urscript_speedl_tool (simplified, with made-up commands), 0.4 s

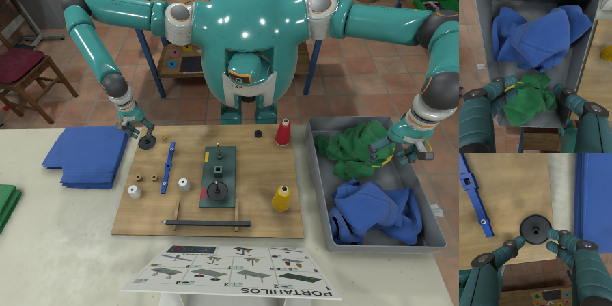R -382 727 598, 0 100 -1, -99 0 14, 34, tips 0 -26 145, 12 25 147, -12 25 147. L 392 585 365, 0 100 0, -100 0 3, 58, tips 0 38 145, 12 -37 147, -12 -37 147. Base. Camera 1622, -5 83 56, 100 6 0

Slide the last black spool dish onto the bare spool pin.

right: speedl(in_tool([-0.001, 0.000, 0.002, 0.00, 0.00, 0.00]), a=5)
right: rq_move(187)
right: set_thumb([0.000, 0.000, 0.000])
right: set_index([0.000, 0.000, 0.000])
right: set_middle([0.000, 0.000, 0.000])
left: speedl(in_tool([0.000, 0.000, 0.000, 0.00, 0.00, 0.00]), a=5)
left: rq_move(137)
left: set_thumb([0.000, 0.000, 0.000])
left: set_index([0.000, 0.000, 0.000])
left: set_middle([0.000, 0.000, 0.000])
set_base([0.000, 0.000, 0.000])
